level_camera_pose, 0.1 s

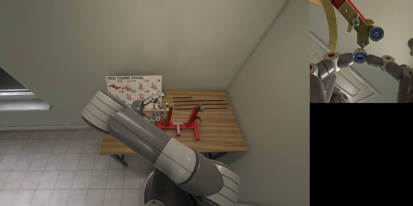R 36 673 393, 100 7 0, 5 -71 71, 22, tips 0 -26 158, 30 95 177, 0 19 160, -30 94 176. Base. Camera 982, 0 83 55, 100 0 0
R509668348600507500505429571022t500500500i500500500m500500500r500500500 B500500500

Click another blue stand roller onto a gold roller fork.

R512667348600500500500427569007t500509496m500487494
